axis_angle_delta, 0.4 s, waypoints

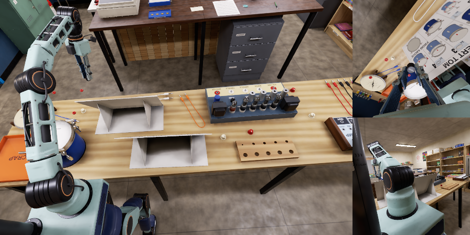R 608 20 314, -23 12 -97, -51 -86 1, 24. Base. Camera -150 -451 945, 57 2 -82, -5 -100 -6

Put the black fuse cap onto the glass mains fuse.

position: -0.1 -0.1 0.1; rotation: 0.63 0.06 -0.77 0.8; gripper: 1.6
base: -3.0 -2.8 0.0
